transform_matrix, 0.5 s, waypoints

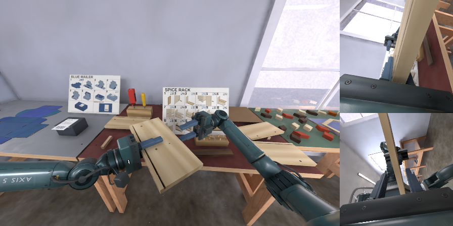R 440 -129 982, -34 94 0, 0 0 -100, 44. L 407 -35 981, 34 -94 0, 0 0 -100, 16. Base. Head -11 29. Camera 119 -17 1260, 86 -16 -49, -19 -98 0
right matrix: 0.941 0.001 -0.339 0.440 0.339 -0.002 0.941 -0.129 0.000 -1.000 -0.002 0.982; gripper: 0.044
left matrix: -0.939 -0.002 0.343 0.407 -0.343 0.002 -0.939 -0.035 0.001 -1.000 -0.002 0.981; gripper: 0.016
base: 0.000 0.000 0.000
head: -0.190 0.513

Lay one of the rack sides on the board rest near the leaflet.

right matrix: 0.940 -0.004 -0.340 0.422 0.340 0.000 0.940 -0.077 -0.004 -1.000 0.001 0.981; gripper: 0.034
left matrix: -0.939 -0.001 0.343 0.406 -0.343 -0.001 -0.939 -0.034 0.001 -1.000 0.001 0.982; gripper: 0.000
